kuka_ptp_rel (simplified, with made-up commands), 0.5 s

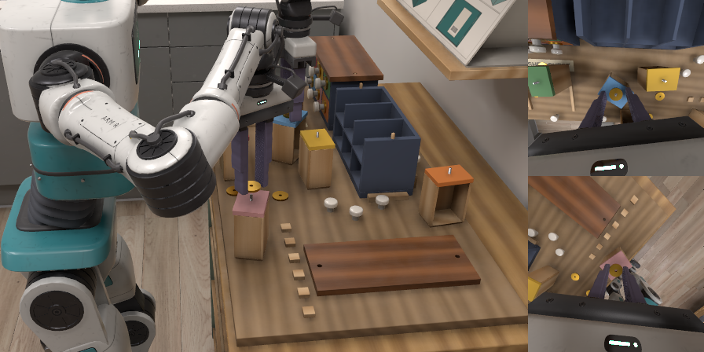R joints 96 64 -74 130 106 -105 -52, 327 -252 155, 0 0 -100, -87 -50 0, 30. L joints 106 23 -96 95 -75 89 -99, 449 67 131, 0 0 -100, 18 -98 0, 46. Torso joints 388. Base. Camera 209 -1181 724, 13 85 -51, 99 -14 2

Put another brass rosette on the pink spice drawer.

R: PTP_REL {A1 -2.08, A2 0.58, A3 -0.98, A4 1.05, A5 -2.43, A6 1.72, A7 -0.19}
R: GRIP(20.2)
